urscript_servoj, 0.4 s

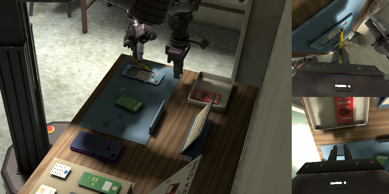R joints 81 25 -108 89 -67 -11 -3, 473 -101 836, 5 -2 -100, -40 -92 0, 21. L joints 1 32 -35 100 -54 3 -40, 332 -41 848, 1 -92 -39, 65 -29 70, 8. Torso joints 779. Base. Camera 292 -1293 1741, 5 76 -65, 100 -3 4
servoj([1.4173, 0.4384, -1.8932, 1.5522, -1.1742, -0.1871, -0.0543]) # right
rq_move(207) # right
servoj([0.0217, 0.5522, -0.6116, 1.7442, -0.9444, 0.0524, -0.7049]) # left
rq_move(236) # left
set_torso([0.779])
set_base([0.000, 0.000, 0.0000])

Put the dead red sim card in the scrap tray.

servoj([1.3488, 0.3818, -1.8755, 1.6472, -1.1987, -0.2440, 0.1090]) # right
servoj([0.0276, 0.5485, -0.6136, 1.7346, -0.9443, 0.0524, -0.7071]) # left
rq_move(255) # left
set_base([0.000, 0.000, -0.0002])
